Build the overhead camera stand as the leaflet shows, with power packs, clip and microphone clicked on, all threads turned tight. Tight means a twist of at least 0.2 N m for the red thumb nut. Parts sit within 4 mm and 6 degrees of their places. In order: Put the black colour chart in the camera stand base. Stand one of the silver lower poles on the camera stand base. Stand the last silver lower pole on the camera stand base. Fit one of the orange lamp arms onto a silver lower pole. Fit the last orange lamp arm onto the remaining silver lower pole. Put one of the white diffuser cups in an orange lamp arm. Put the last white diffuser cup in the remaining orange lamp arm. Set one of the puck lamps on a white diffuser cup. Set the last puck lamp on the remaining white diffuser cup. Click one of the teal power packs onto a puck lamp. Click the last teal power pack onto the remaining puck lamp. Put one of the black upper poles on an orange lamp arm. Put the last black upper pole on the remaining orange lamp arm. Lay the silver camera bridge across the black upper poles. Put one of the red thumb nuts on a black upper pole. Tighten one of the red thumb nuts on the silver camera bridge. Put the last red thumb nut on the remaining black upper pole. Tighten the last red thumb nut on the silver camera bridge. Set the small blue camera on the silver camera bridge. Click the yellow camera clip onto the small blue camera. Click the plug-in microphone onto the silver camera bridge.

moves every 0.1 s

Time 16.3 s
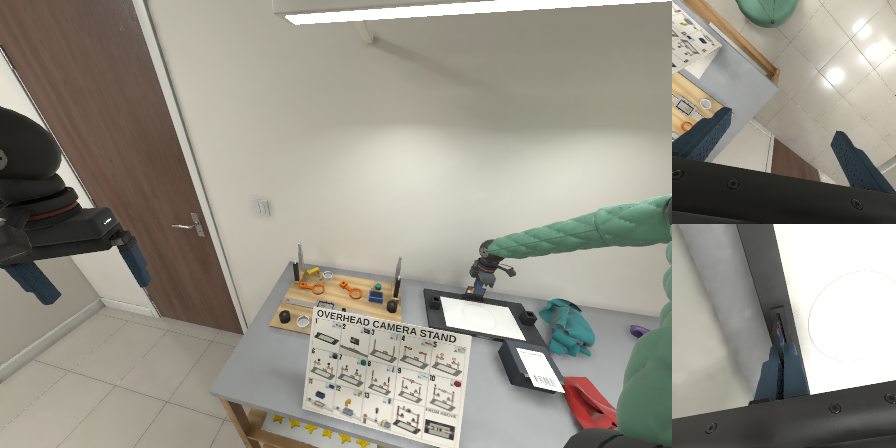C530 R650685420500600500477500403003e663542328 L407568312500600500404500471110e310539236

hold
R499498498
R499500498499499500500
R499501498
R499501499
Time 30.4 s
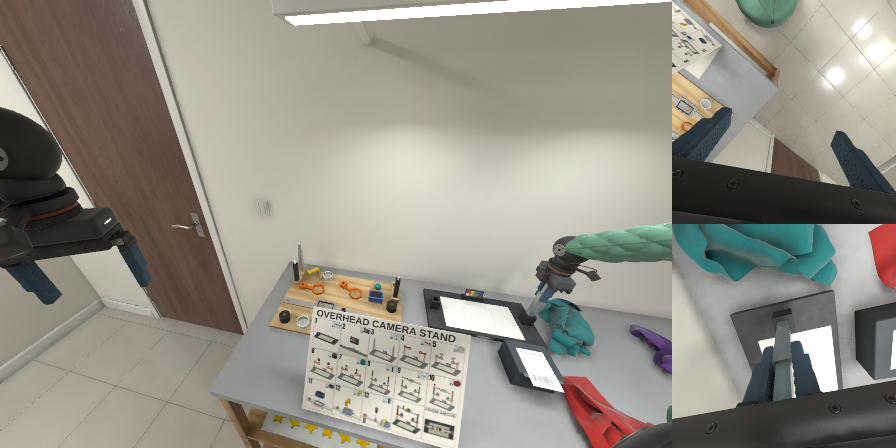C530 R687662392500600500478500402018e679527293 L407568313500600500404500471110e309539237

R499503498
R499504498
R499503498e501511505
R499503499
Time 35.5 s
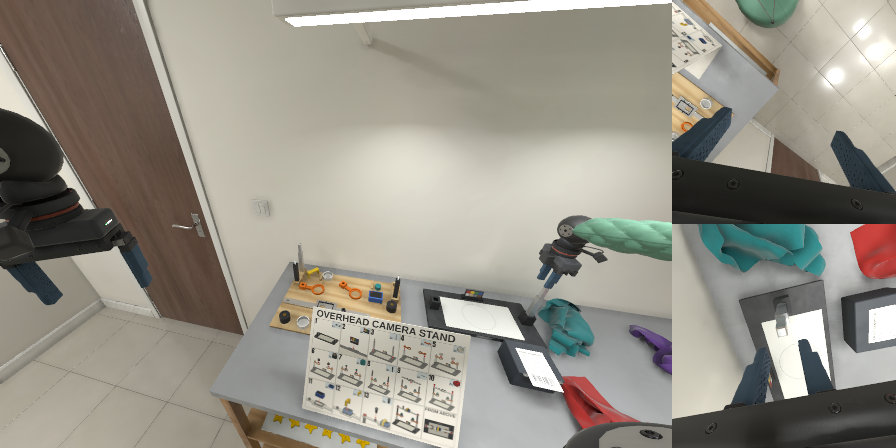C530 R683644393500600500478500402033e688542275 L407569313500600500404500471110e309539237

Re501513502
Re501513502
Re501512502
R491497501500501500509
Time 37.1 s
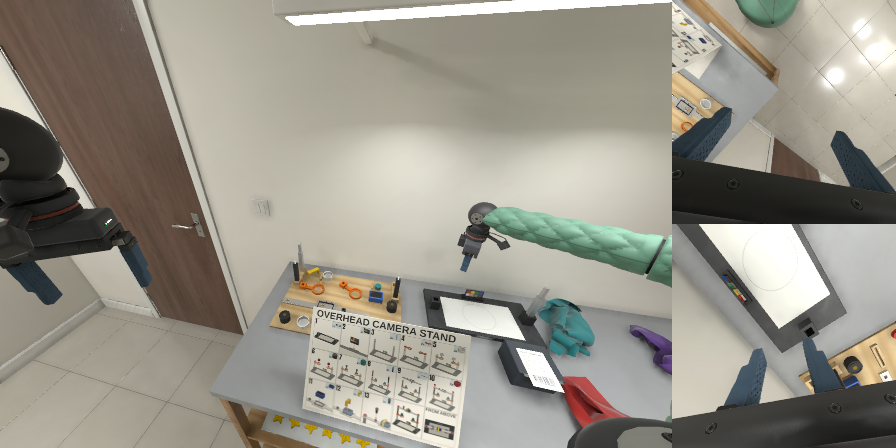C530 R619642413500600500441500419042e681566301 L407569313500600500404500471110e309539237

R446499515500512500500
R446498516500512500500
R446499515500512500500
R445498515500512500500
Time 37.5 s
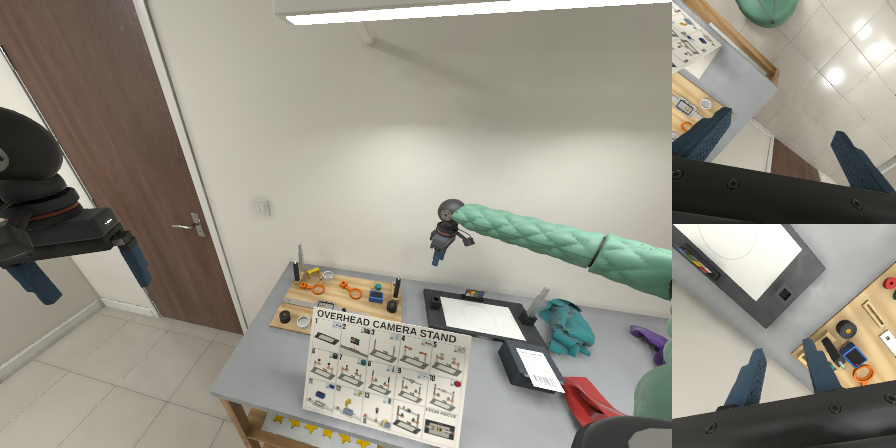C530 R596642420500600500428500431042e672576315 L408569312500600500404500471110e310539237

R446499515500512500500
R445499515501512500500
R445499515501512500500e464520540
R446498515500512500500e462517540
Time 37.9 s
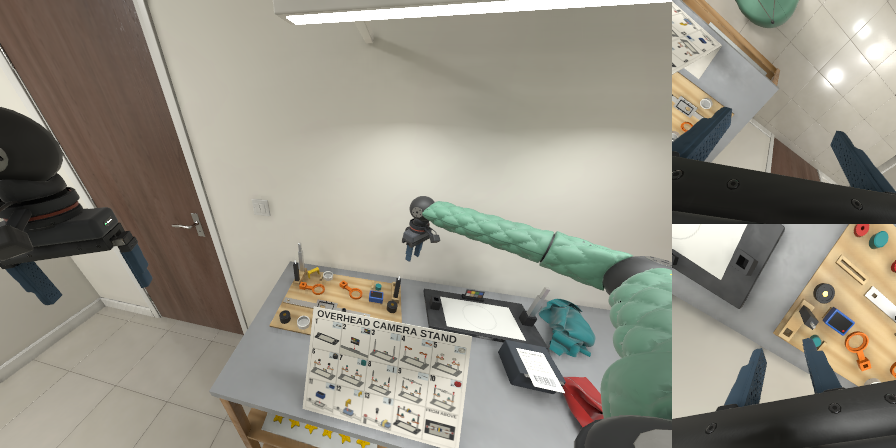C530 R574642427500600500416500445042e660584330 L408569312500600500404500471110e310539236

R446498516500512500500
R445499516501512500500
R445499515501512500500
R445499515500512500500
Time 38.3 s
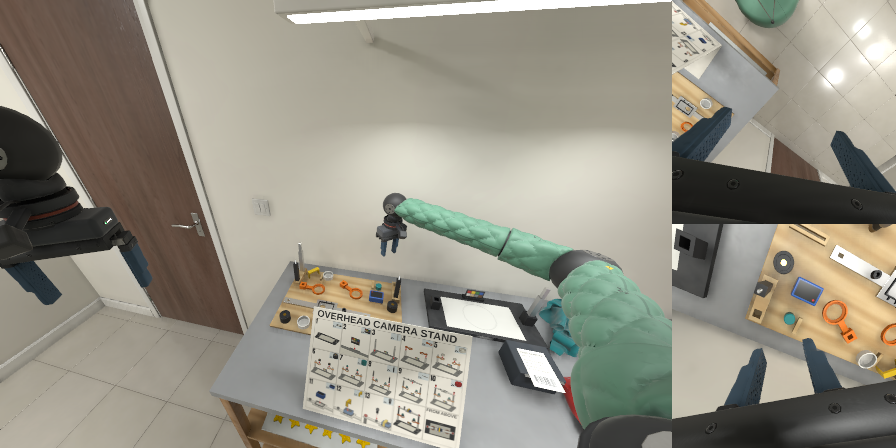C530 R551643434500600500408500461042e645591344 L408568312500600500404500471110e310538236

R445498515500512500500
R445498515501512500500e450510533
R446499515501512500500
R448498516501512500500
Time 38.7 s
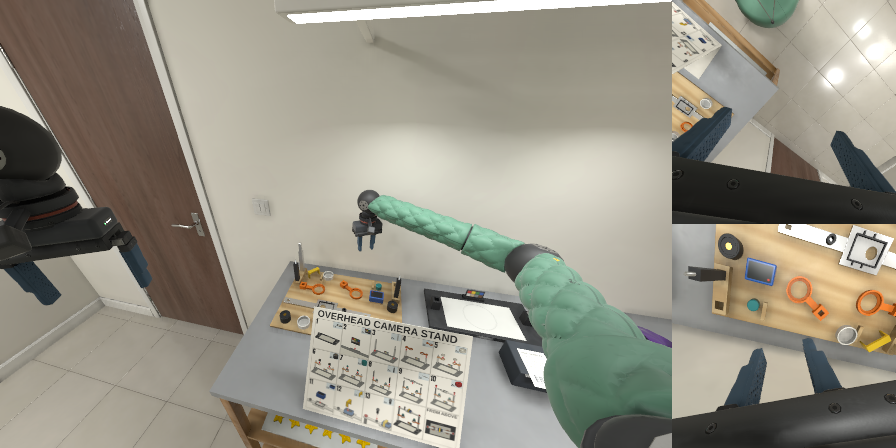C530 R529643441501600500403501478042e627595356 L408568312500600500404500471110e311538236

R446499515500512500500
R446499515500512500500
R446499515501512500500e443503524
R447499515501512500500e443496523
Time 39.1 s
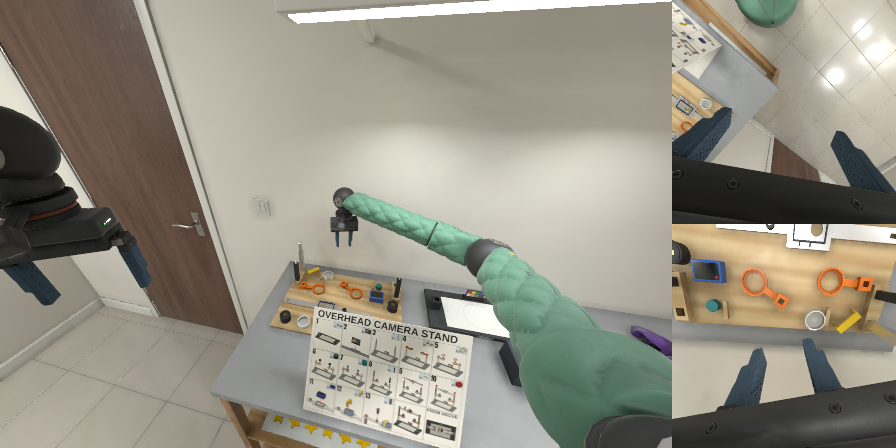C530 R506643448501600499400501495042e606597366 L408568312500600500404500471110e311538236

R447499516501513501500e441496521
R448499516501512501500e440499517
R446501516501511500500e434501515
R448502516501510500500e433499513
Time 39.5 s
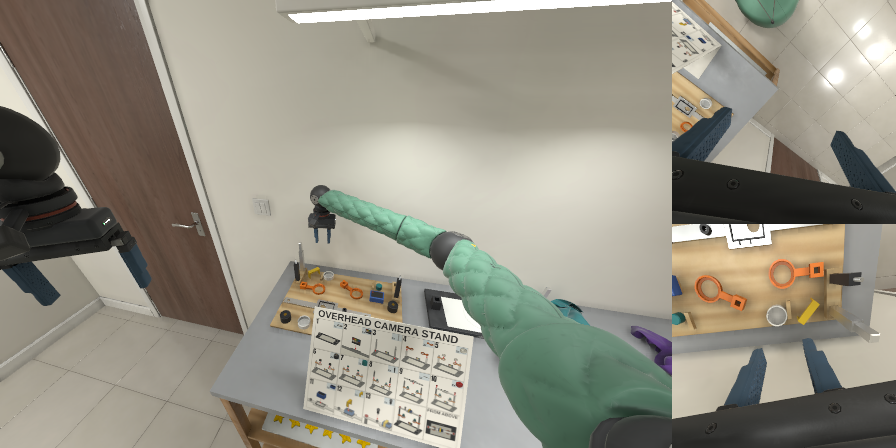C530 R483644455501600500401501513042e584596373 L408568312500600500404500471110e311538236

R449505515500509500500
R454508514501506501500
R460511511501504501500
R470514509
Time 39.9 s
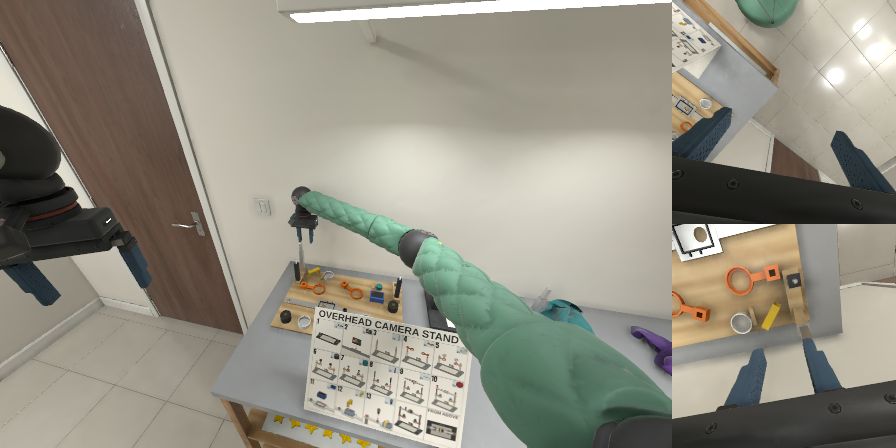C530 R465648460500600499402501521042e562596375 L409569311500600500404500471110e312538236

R479515506501501500500
R489515504501501500500
R495512501
R499507499
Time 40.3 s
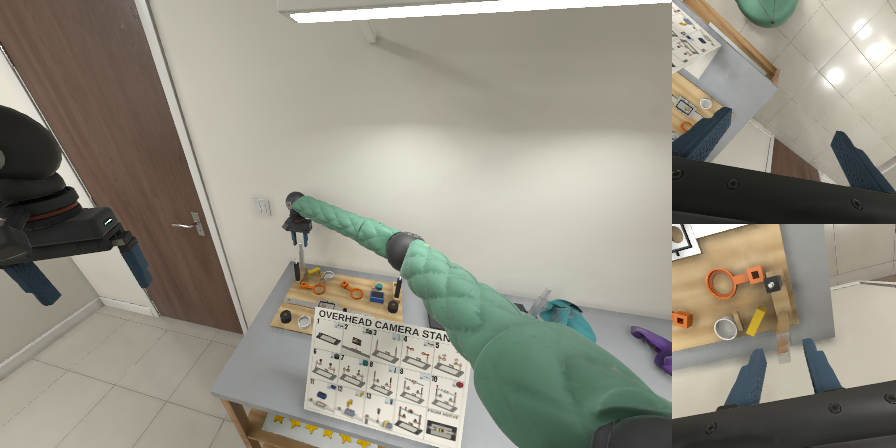C530 R460654462501600500402501522042e553597375 L409569311500600500404500471110e312538236

R501502499
hold
hold
hold
hold
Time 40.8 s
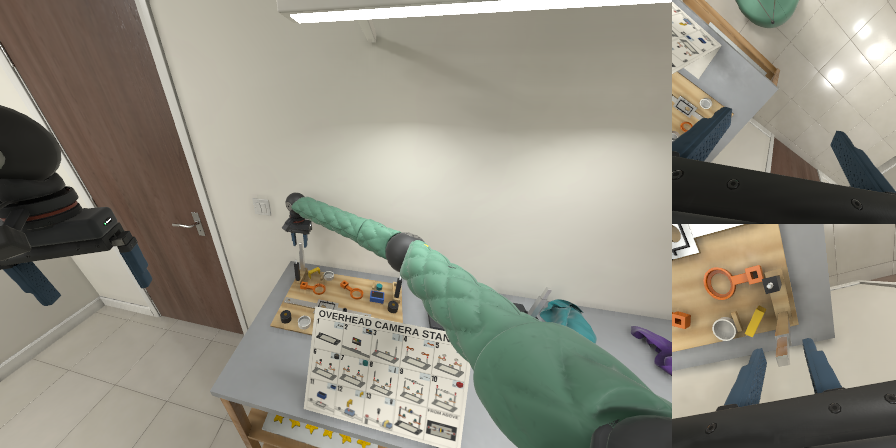C530 R460655462501600500402501522042e553598375 L409569311500600500404500471110e312538236

R502498499
R504498500
R504499500
R503499499
hold
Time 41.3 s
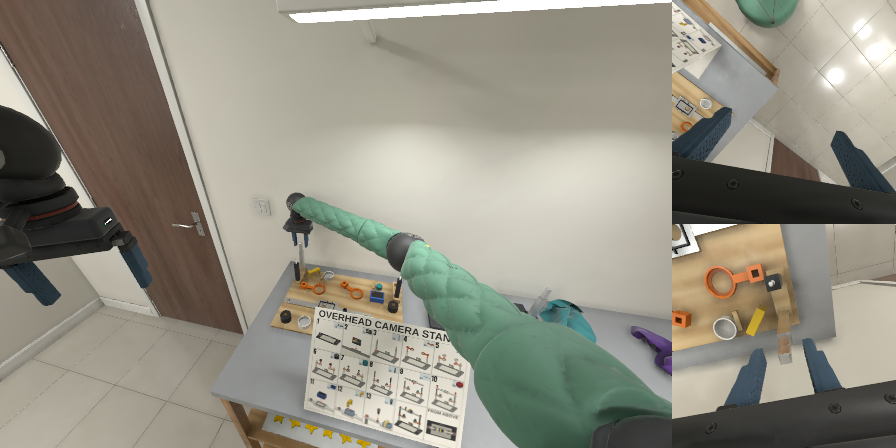C530 R460655462501600500402501522042e553598375 L409569311500600500404500471110e312538236

hold
R501503499
R500509498
R500518498e483505497
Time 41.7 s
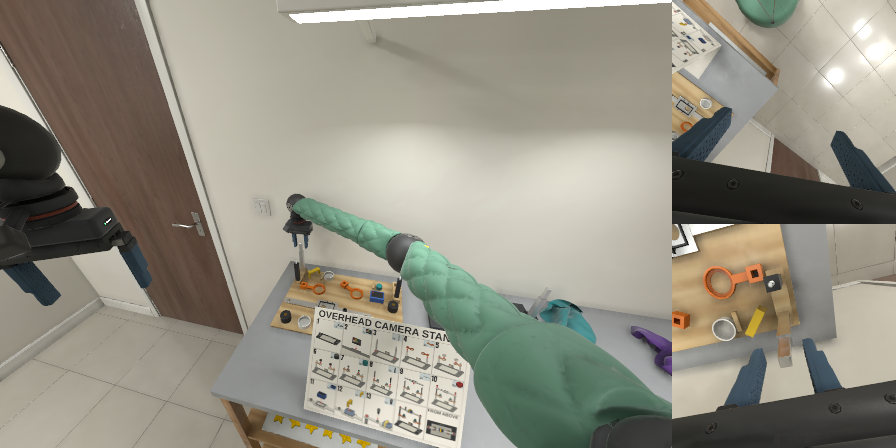C530 R460657462501600500402501522042e553599374 L409569311500600500404500471110e312538236

R501524499e482507496
R501523499e481508496
R501519498
R501513499
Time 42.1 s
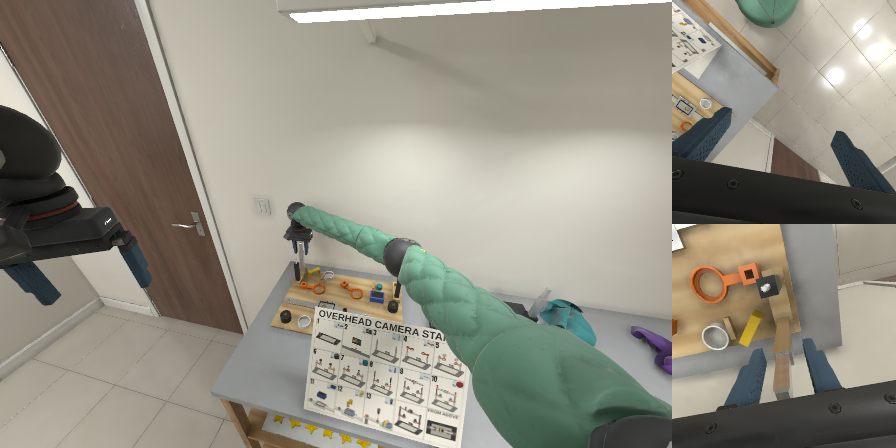C530 R460667462501600500402501522042e551602373 L409568311500600500404500471110e312538236

R501506499
R501502499
R502501498
hold
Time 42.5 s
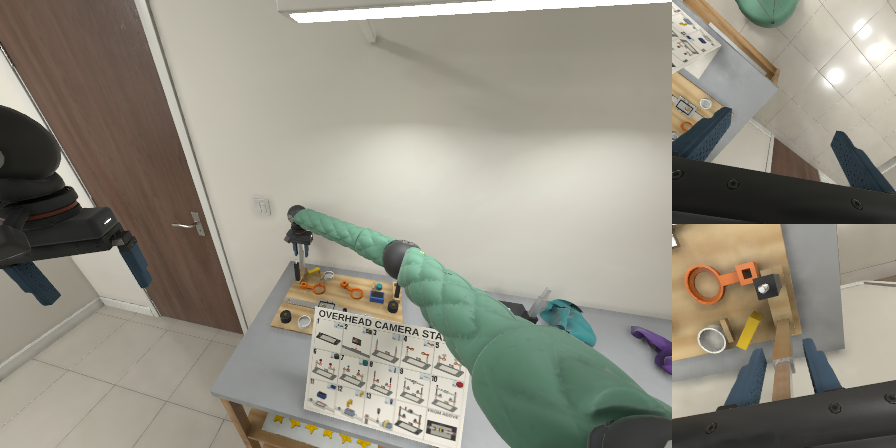C530 R460669462501600500402501522042e551603373 L409568311500600500404500471110e312538236

R501499499
R501498499500500501460
R501498499
R502499499500500500500
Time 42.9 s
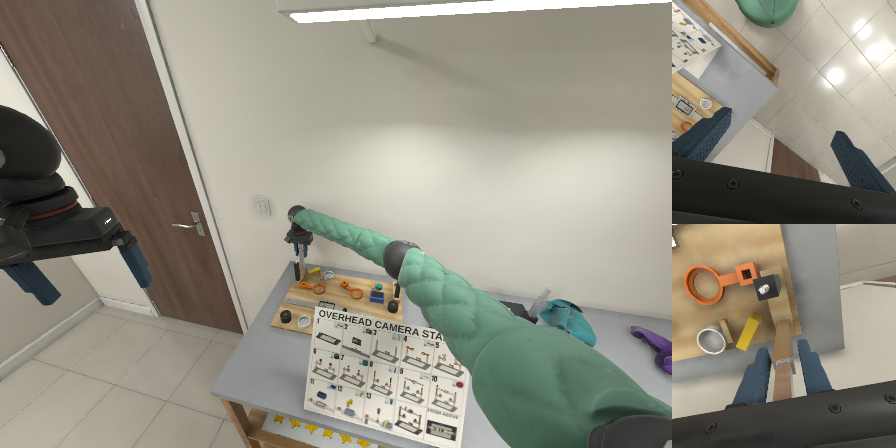C530 R460669462500600500402500522020e551603373 L409568311500600500404500471110e312538236

hold
hold
hold
hold
R501492499
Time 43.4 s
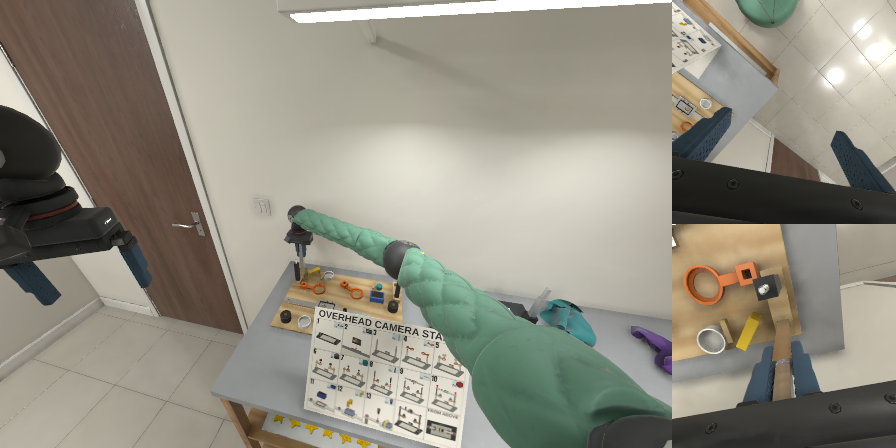C530 R460669462500600500402500522018e551603373 L409568312500600500404500471110e312538236

R501485499
R502476498
R504471496
R509471492
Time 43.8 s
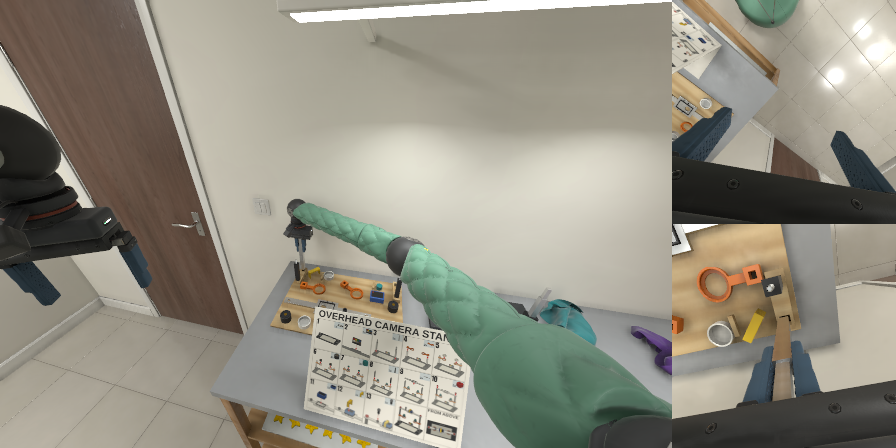C530 R461660461500600500402500522018e553601374 L409568311500600500404500471110e312538236

R515474486
R523479478e525498501
R530482472e535500499
R536486466e543504495
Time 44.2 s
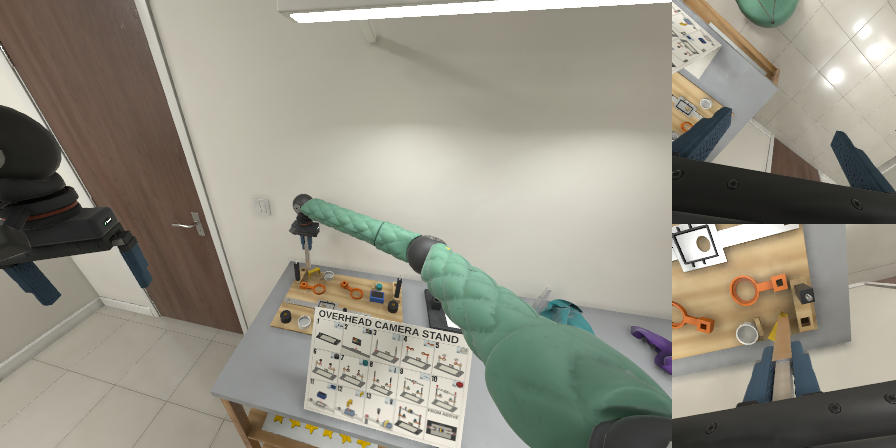C530 R470652452500600501402500522018e569600374 L409568311500600500404500471110e312538236

R540489462e546507492
R541492461e546508489
R541496460e544508488
R542498459e545507486
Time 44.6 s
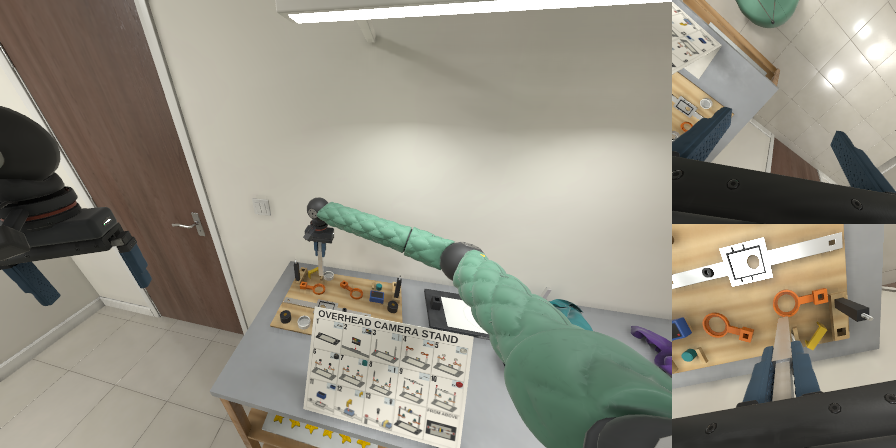C530 R487649436500600501402500522018e592602369 L408568312500600500404500471110e311538236

R542499460e544505484
R542498463e542503483
R543499464e542502482
R544500467e541501481
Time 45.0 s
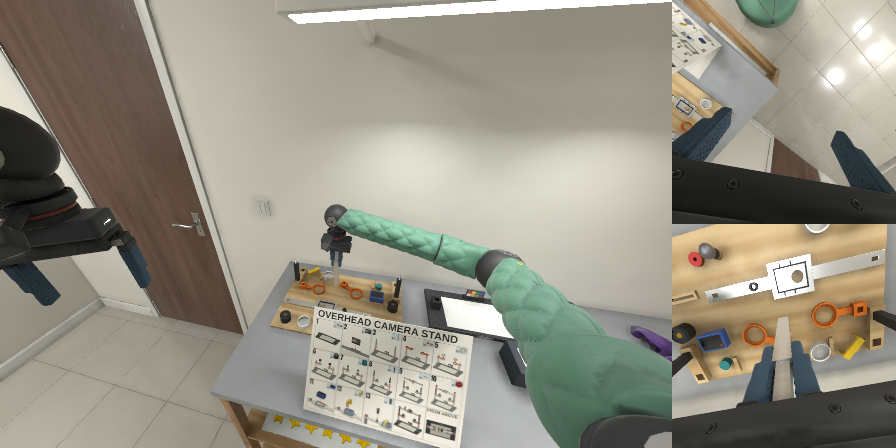C530 R503649421500600501402500522018e612603361 L408568312500600500404500471110e311538236

R546500470e541498479
R547499474
R547499477
R548499481
